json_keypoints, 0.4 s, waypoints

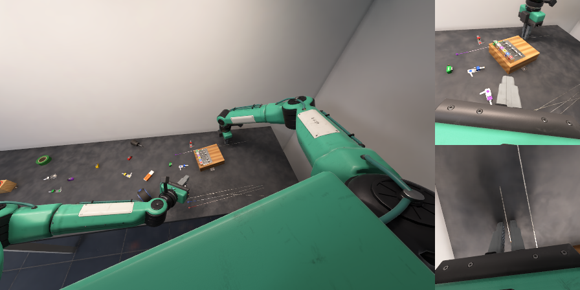R 672 -312 13, -1 -7 -100, -100 8 0, 11. L 459 -7 115, 65 -60 -47, -68 -73 0, 0. Base. Head -22 51. Camera 125 -29 749, 58 -23 -78, -38 -93 0
{"right": {"points": [672.6, -303.2, 132.4, 687.3, -313.0, 12.7, 656.4, -310.5, 12.7]}, "left": {"points": [381.2, 65.4, 170.8, 452.0, -14.2, 114.6, 465.6, 0.4, 114.6]}, "base": [0.0, 0.0, 0.000], "head": [-0.386, 0.898]}

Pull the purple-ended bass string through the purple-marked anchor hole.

{"right": {"points": [672.5, -302.4, 129.7, 681.6, -311.8, 10.0, 661.6, -310.1, 10.0]}, "left": {"points": [381.9, 65.6, 170.1, 452.7, -14.1, 114.2, 466.3, 0.5, 114.2]}, "base": [0.1, -0.3, 0.000], "head": [-0.380, 0.893]}
